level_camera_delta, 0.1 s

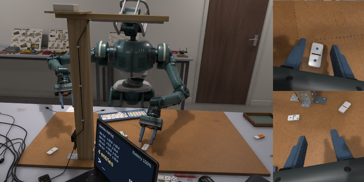R -343 494 1050, 31 64 -70, -92 0 -40, 44. L 65 605 907, -27 65 -71, -93 0 36, 46. Base. Camera 646, 1 36 93, 100 -3 0

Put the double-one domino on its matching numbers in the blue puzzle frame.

L500508501500500500493 B500500500
